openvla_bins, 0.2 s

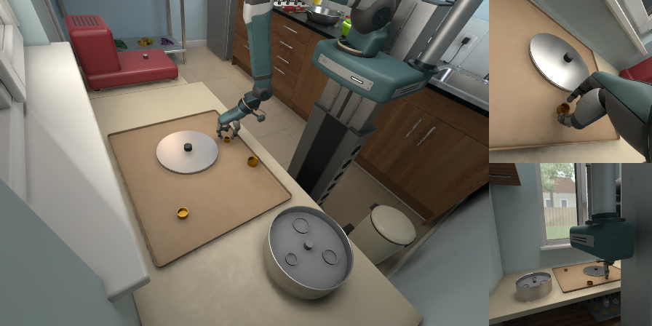R -71 -109 924, -13 69 71, -98 -1 -17, 17, tips 15 24 124, 15 70 125, 6 43 74. Base. Camera 626, 14 -69 -71

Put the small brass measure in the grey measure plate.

127 131 131 128 128 128 47 128 128 128 128 128 128 128 128 128 128 128 128
